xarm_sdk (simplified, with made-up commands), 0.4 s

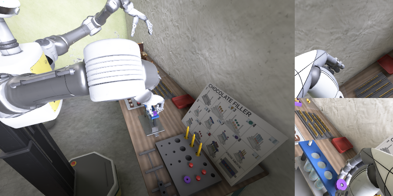R 583 -152 157, 1 1 -100, 91 42 1, 18, tips 15 31 134, 26 66 136, 7 65 135, -11 46 61. L 656 250 472, 0 0 -100, -100 0 0, 104, tips 9 10 133, 25 -112 135, 6 -113 135, -11 -113 131. Base. Camera 371 -698 697, 24 76 -60, 94 -33 -4
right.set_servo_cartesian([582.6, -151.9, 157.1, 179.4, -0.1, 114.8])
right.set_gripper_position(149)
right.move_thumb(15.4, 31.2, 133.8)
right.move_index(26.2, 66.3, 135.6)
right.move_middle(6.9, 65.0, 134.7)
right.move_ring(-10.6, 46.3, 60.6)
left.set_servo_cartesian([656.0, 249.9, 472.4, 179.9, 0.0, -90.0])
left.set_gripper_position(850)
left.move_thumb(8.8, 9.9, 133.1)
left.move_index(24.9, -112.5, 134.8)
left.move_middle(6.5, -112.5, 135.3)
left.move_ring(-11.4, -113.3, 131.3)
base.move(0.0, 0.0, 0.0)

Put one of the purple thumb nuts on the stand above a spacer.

right.set_servo_cartesian([582.2, -152.8, 156.3, 179.4, 0.0, 103.8])
right.set_gripper_position(28)
right.move_thumb(15.4, 52.1, 127.8)
right.move_index(23.6, 55.6, 131.7)
right.move_middle(5.9, 57.1, 131.8)
right.move_ring(-10.6, 45.6, 61.0)
left.set_servo_cartesian([655.9, 250.1, 472.4, 179.8, 0.0, -90.0])
